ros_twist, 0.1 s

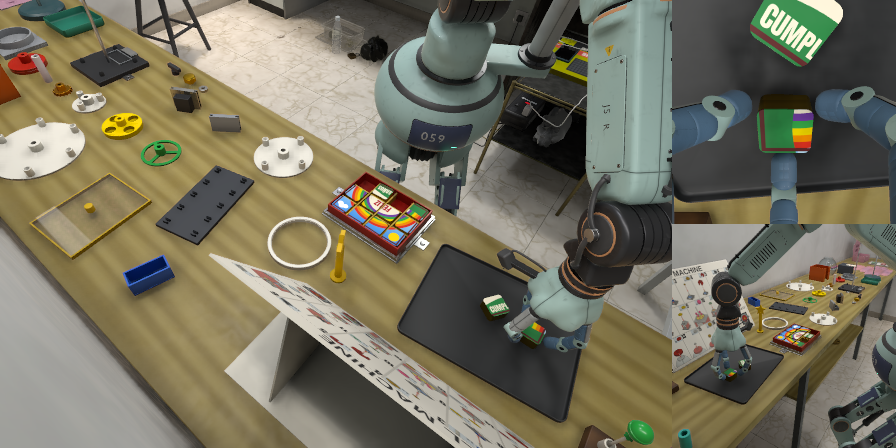R 550 107 28, 0 0 -100, -45 89 0, 45, tips 0 -31 146, 26 15 147, -26 15 146. Base. Camera 850 -203 609, -63 -3 -78, -10 99 4

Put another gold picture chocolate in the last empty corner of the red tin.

twist: {linear: {x: 0.000, y: 0.000, z: 0.000}, angular: {x: 0.00, y: 0.00, z: 0.00}}
gripper: {position: 0.044}
thumb: {thumb_x: 0.000, thumb_y: 0.021, thumb_z: 0.000}
index: {index_x: -0.022, index_y: -0.006, index_z: 0.000}
middle: {middle_x: 0.021, middle_y: -0.010, middle_z: 0.000}
cmd_vel: {linear: {x: 0.000, y: 0.000}, angular: {z: 0.00}}
